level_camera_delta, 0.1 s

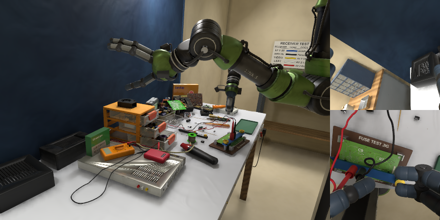R 336 324 1020, 0 100 0, 34 0 94, 22, tips 0 -20 130, 12 19 131, -12 19 130. L -114 66 591, -99 9 15, 15 83 53, 126, tips 0 75 145, 12 -74 147, -12 -74 147. Base. Camera 475, 1 30 95, 100 -3 0

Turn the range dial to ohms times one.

R499475501503499510501t500500500i500500500m500500500 L500500500500500500500 B500500500
